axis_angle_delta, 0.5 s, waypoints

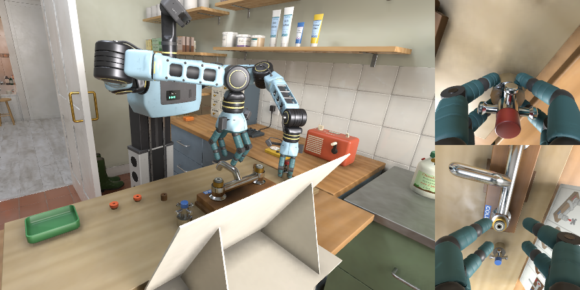R 527 -165 179, 0 -1 -100, 100 5 -1, 39, tips 18 -28 131, 19 27 131, -19 28 131, -19 -28 131. L 573 147 36, 0 0 -100, -36 93 0, 20, tips 19 18 130, 19 -18 130, -19 -17 130, -19 18 130. Base. Camera 914 -685 446, -60 72 -34, 76 65 5

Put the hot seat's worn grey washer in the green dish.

right position: 1.7 12.7 -4.2; rotation: 0.92 -0.19 0.33 0.4; gripper: 4.0; thumb: 0.0 0.0 0.0; index: 0.0 0.0 0.0; middle: 0.0 0.0 0.0; ring: 0.0 0.0 0.0
left position: 0.0 0.0 0.1; gripper: 0.5; thumb: -0.2 -1.6 -0.6; index: 0.3 2.6 -1.3; middle: 0.3 2.5 -1.3; ring: 0.3 -2.6 -1.3
base: 0.0 0.0 0.0
